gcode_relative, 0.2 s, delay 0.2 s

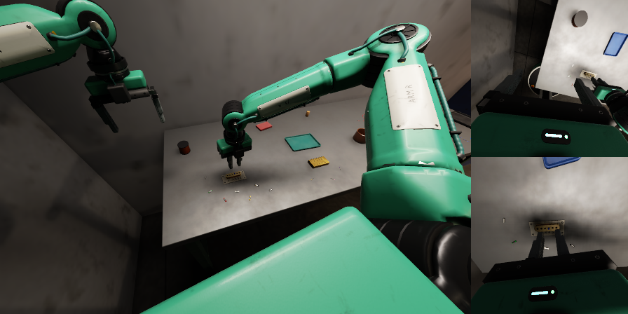R 495 -189 71, 0 0 -100, 0 -100 0, 24. L 574 65 278, 0 0 -100, 0 -100 0, 110. Camera 129 -32 527, 63 -28 -72, -40 -92 0

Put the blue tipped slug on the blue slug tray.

T1 G91 G1 X0.2 Y0.4 Z-0.9
T2 G91 G1 X0.0 Y-0.1 Z0.0
